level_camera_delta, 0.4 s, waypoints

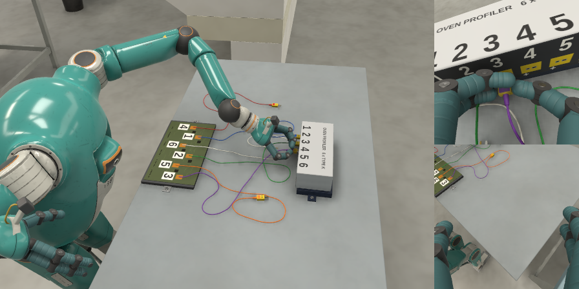R -317 655 536, 64 64 42, 53 3 -85, 126, tips 0 -75 146, 12 74 147, -12 74 147. L 193 875 1040, 82 55 -16, -36 27 -89, 6, tips 0 14 131, 12 0 126, -12 -18 133. Base. Camera 923, -3 63 78, 100 5 0

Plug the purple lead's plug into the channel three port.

R500500500 L487507504518514488512t500504499i500482504m500500498 B500500500
